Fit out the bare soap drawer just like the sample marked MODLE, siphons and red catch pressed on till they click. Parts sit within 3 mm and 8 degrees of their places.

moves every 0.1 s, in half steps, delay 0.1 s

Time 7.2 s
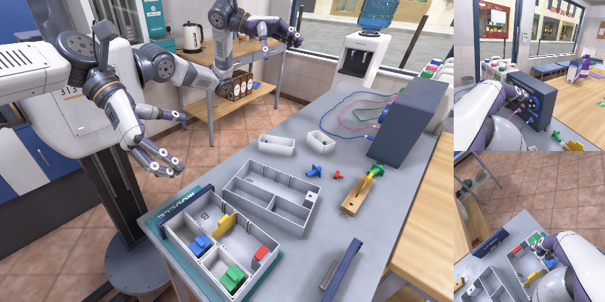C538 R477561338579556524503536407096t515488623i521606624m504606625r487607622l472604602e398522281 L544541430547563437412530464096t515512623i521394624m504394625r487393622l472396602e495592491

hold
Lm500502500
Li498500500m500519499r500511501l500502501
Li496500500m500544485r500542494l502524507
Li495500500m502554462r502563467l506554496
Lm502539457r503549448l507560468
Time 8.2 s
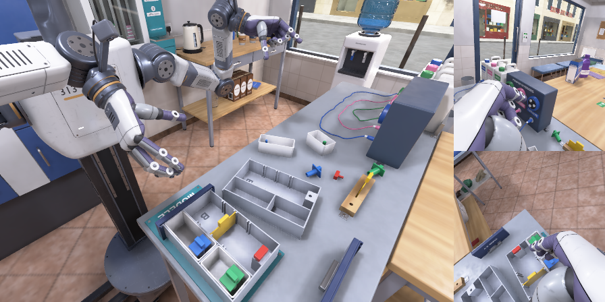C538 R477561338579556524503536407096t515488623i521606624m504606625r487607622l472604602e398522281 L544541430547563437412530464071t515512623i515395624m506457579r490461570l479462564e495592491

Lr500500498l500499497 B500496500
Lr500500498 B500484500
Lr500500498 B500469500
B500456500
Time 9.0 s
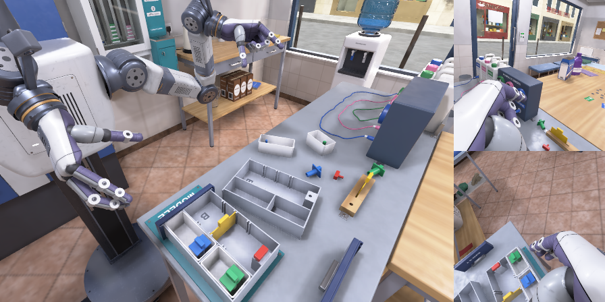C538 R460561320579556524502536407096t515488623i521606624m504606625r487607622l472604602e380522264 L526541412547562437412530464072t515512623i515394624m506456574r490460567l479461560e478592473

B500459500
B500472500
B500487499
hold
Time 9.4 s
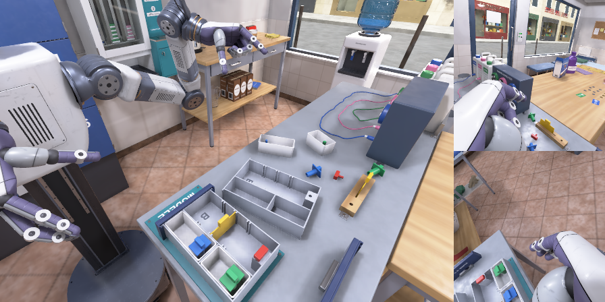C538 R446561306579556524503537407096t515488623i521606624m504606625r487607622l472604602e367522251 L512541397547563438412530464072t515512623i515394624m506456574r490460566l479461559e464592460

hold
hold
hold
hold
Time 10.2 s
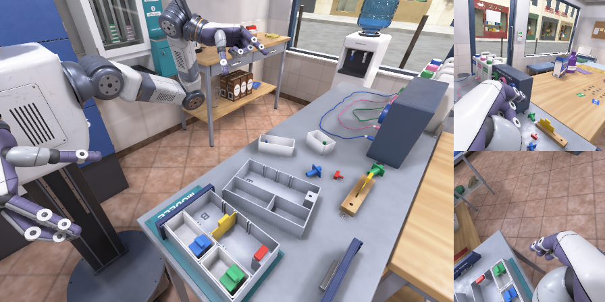C538 R447561307579556524502536407096t515488623i521606624m504606625r487607622l472604602e367522250 L513541398547563437412530464072t515512623i515394624m506456574r490460566l479461559e464592460

hold
L514512505501500502500t500491502i500509502
L533528510501500504500t500488502i500511502
L554546519500498507500t500487501i500514501
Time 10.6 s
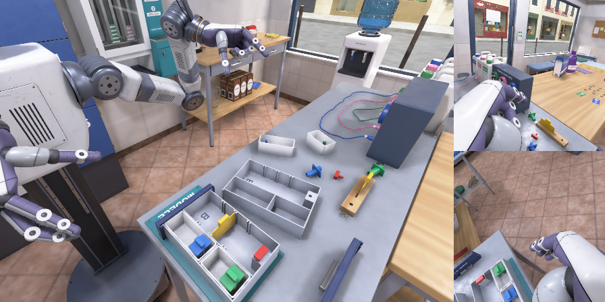C538 R446561307579556524502536407096t515488623i521606624m504606625r487607622l472604602e367522250 L515543399546563438411529464063t515507624i515400625m506456574r490460566l479461559e464593459

L568556524502498509500t500490500i500511500
L576566525503498510500t500491499i500508499
L579568526504498509500t500497500i500503500
L578568527504496509500t500497500i500502500e482514503
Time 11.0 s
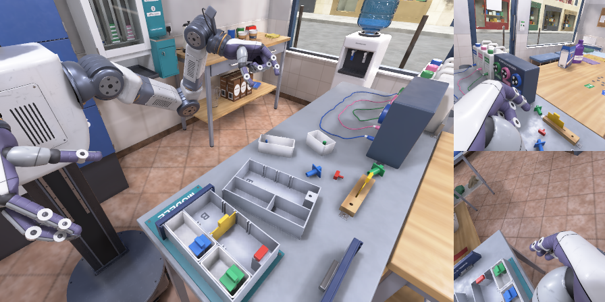C538 R447561307579556524502536407096t515488623i521606624m504606625r487607622l472604602e367522250 L527553403543566439410524464044t515494625i515414625m506456574r490460566l479461559e459599459

L580568527503496510500t500493500i500509500m500500499r500500499l500500499e488506504
L580568527503498510500t500498500i500501500m501500500l500501500e494502502
L580568527503498510500t500489499i500510499m500500499r500500499l500500499e500498500
L578568527502496509500t500502500i500496500m500500501r500500501l500500501e506494501
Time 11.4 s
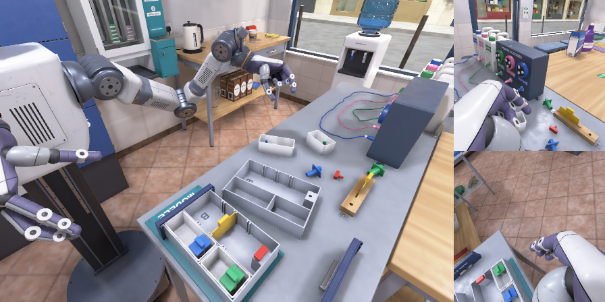C538 R447561307579556524502536407096t515488623i521606624m504606625r487607622l472604602e367522250 L546570409538572441409517463036t515489625i515419626m507456574r490460566l479461559e457601459

L580566527502496509500e513490498
L580566527503496510500
L580566527503498510500
L579568526503498510500r500500499
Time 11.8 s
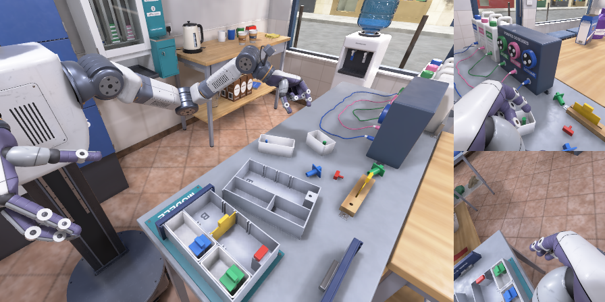C538 R447561307579556524502536407096t515488623i521606624m504606625r487607622l472604602e367522250 L560582414534575443408512461039t515490625i515416626m506456575r490460567l479461560e459599459

L579568526502496509500
L579566526502496509500
L579566526503498508500
L575566524503498508500
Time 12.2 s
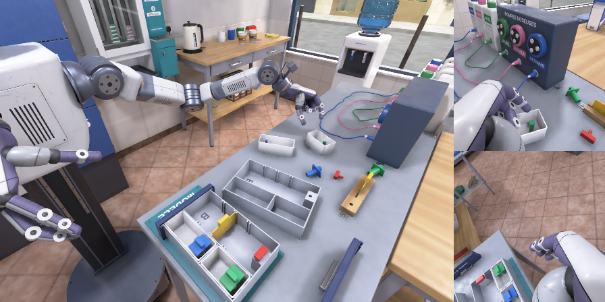C538 R447561307579556524502536407096t515488623i521606624m504606625r487607622l472604602e367522250 L578599421528578445408505460040t515491625i515416626m506456575r490460566l479461560e466594457

L567562523503496508500
L550548517502496506500
L534534512501498504500
L516518505
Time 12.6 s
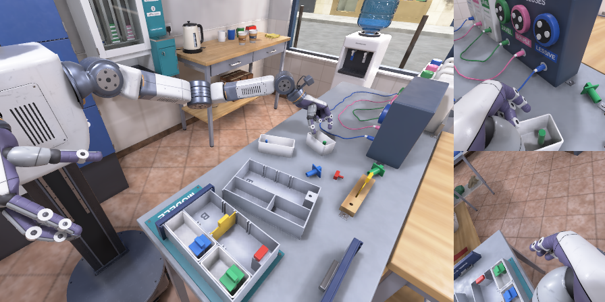C538 R447561307579556524502536407096t515488623i521606624m504606625r487607622l472604602e367522250 L590611425524581446409500459040t515491625i515416626m506456575r490460566l479461560e474589451

hold
hold
L501504502
L501512502
L501524502
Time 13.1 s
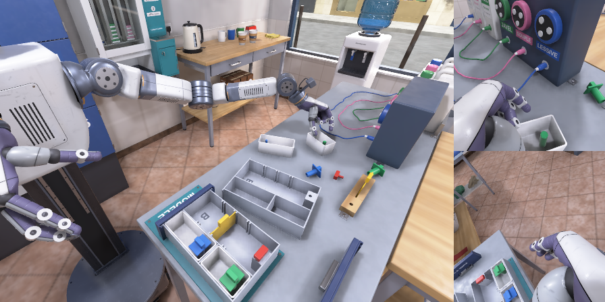C538 R447561307579556524502536407096t515488623i521606624m504606625r487607622l472604602e367522250 L592613425524581447409500459040t515491625i515416626m506456575r490460566l479461560e476588449

L501530502
L500528500
L502522499
L500516500
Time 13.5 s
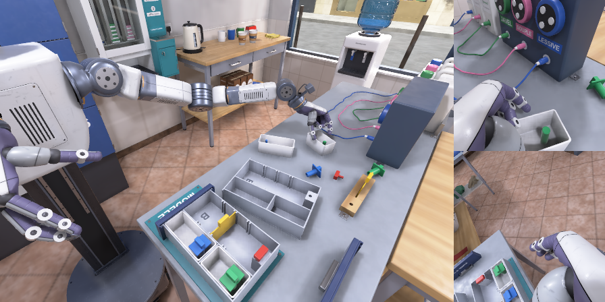C538 R447561307579556524502536407096t515488623i521606624m504606625r487607622l472604602e367522250 L592618426524581446409500459040t515491625i515416626m506456575r490460566l479461560e476590448

hold
hold
hold
Lt500496500i500505500
hold
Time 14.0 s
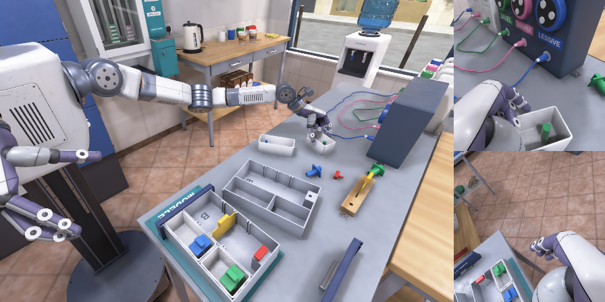C538 R447561307579556524502536407096t515488623i521606624m504606625r487607622l472604602e367522250 L592620426524581446409500459040t515491625i515416626m506456575r490460566l479461560e475591448

Li500505500
Lt499500500i500501500
Lt500496500i500505500m500500499r500500499l500500499
Lt501491499i501509499m500500497r500500497l501500497
Lt501488499i501511499
Lm500500497r500500497l501499497
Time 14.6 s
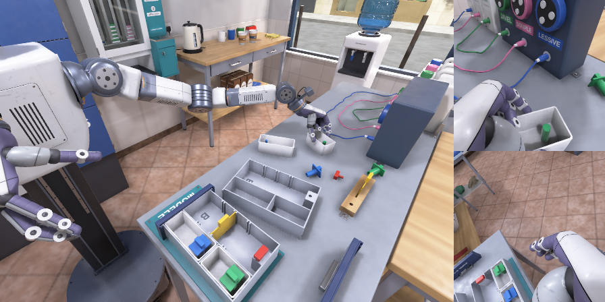C538 R447561307579556524502536407096t515488623i521606624m504606625r487607622l472604602e367522250 L592620426524581447409500459035t515488625i515421626m506456573r490460565l479461559e475591448

L500492500t501487499i501512499m500500497r500500497
L499480498m500500497r500500497l500500498
L496464495m500500497r500500497l500500498e502484513
L493452488500500503500e504476515
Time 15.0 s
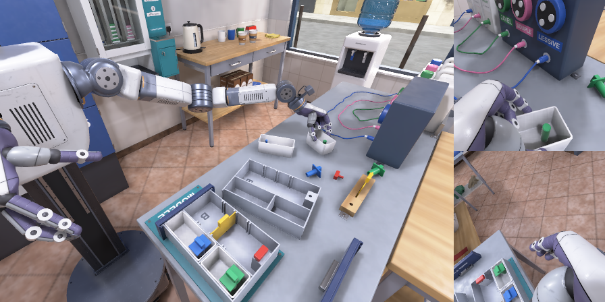C538 R447561307579556524502536407096t515488623i521606624m504606625r487607622l472604602e367522250 L592618426524581446409500459034t515487625i516421626m506456569r490460561l479460555e476590448

L486442475499498508500m500500497r500499497l500499498
L475442456498498517500
L465446439498496521500m500500497l500499498
L458458424498494524500
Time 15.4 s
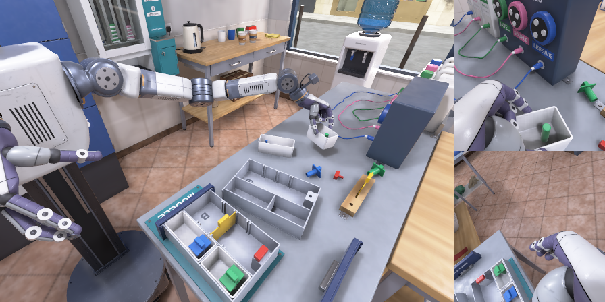C538 R447561307579556524502536407096t515488623i521606624m504606625r487607622l472604602e367522250 L589608420520582446409494458034t515487625i516421626m506456566r490459558l478459553e477585451

L452468416501492524500m500499498r500499499
L449476411502490523500
L449482411504488519500
L447488409506486515500i500512498r499499499l500499499
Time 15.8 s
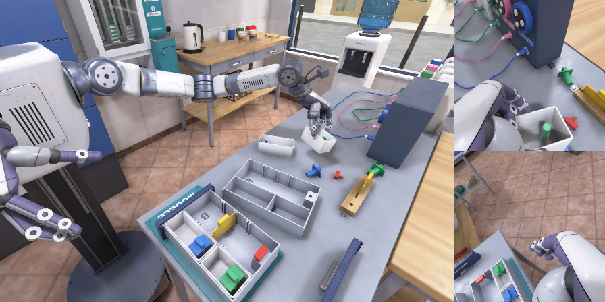C538 R447561307579556524502536407096t515488623i521606624m504606625r487607622l472604602e367522250 L580601406510584447414481453034t515487625i516421626m506456564r490459557l478459552e480582449

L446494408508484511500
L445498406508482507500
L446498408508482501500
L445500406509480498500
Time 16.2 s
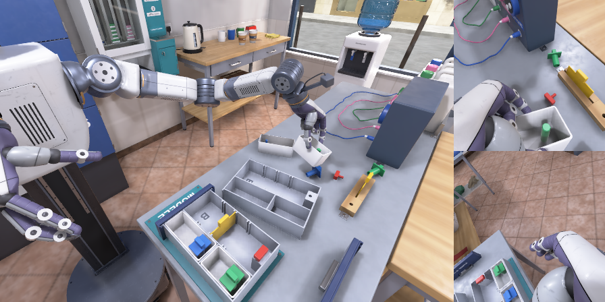C538 R447561307579556524502536407096t515488623i521606624m504606625r487607622l472604602e367522250 L568599385509588453423476441034t515487625i515421625m506455563r490458556l478458551e484583441

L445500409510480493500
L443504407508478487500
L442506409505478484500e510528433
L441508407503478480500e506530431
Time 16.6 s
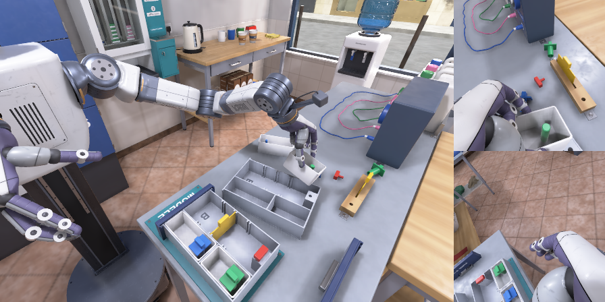C538 R447561307579556524502536407096t515488623i521606624m504606625r487607622l472604602e367522250 L558599368518590460430483430034t515487625i514421625m506455563r490458556l478458551e487589428

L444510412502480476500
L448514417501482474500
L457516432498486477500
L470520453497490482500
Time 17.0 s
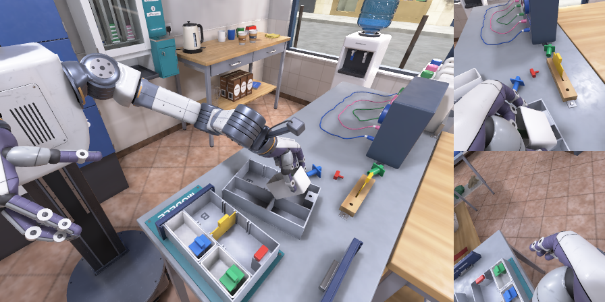C538 R447561307579556524502536407096t515488623i521606624m504606625r487607622l472604602e367522250 L545601348540585467441496419033t516487625i515422625m506455563r490458556l478458551e487596414

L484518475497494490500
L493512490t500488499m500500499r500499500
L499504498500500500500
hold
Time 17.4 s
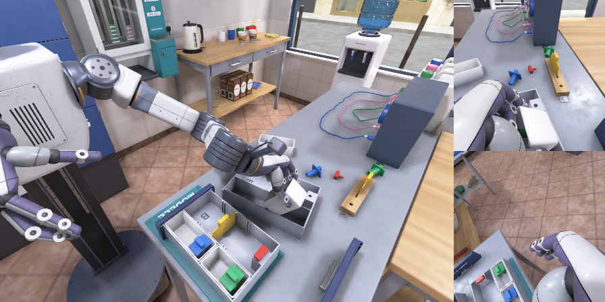C538 R447561307579556524502536407096t515488623i521606624m504606625r487607622l472604602e367522250 L541604341550581467445500416033t515487625i515422625m506455563r490458556l478458551e485600408

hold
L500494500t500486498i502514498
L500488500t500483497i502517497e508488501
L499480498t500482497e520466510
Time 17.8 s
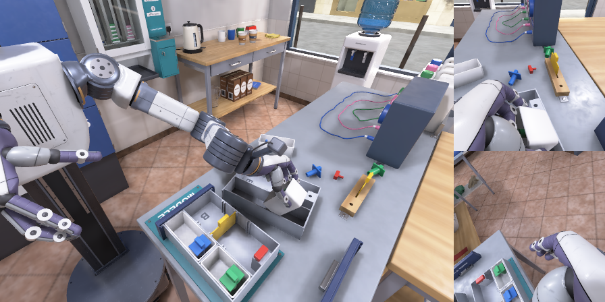C538 R447561307579556524502536407096t515488623i521606624m504606625r487607622l472604602e367522250 L541603341549581468445500416033t515486625i515422625m506455562r490457556l478458551e485599408

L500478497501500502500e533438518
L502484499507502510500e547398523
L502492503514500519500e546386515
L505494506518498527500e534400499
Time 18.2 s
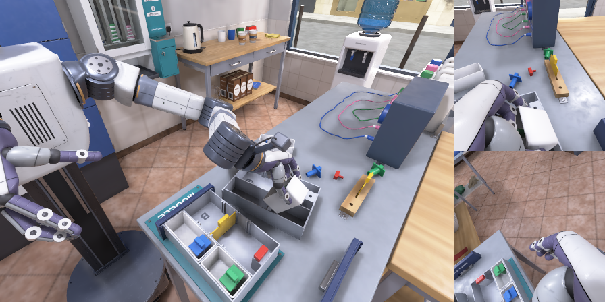C538 R447561307579556524502536407096t515488623i521606624m504606625r487607622l472604602e367522250 L541600341546584470445501417032t514486624i515422625m506455562r490457556l478458551e492587411

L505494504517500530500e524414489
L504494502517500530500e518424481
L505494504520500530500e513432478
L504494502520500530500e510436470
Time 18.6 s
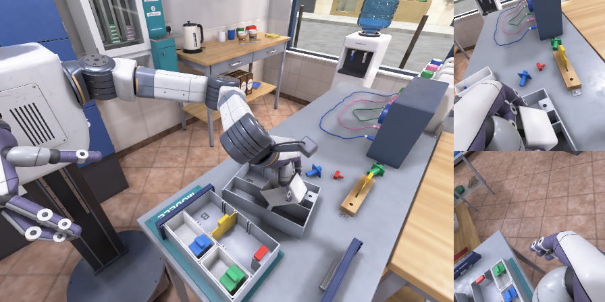C538 R447561307579556524502536407096t515488623i521606624m504606625r487607622l472604602e367522250 L541599342528594483446501416032t514486624i515422625m506455562r490457556l478458551e498568410

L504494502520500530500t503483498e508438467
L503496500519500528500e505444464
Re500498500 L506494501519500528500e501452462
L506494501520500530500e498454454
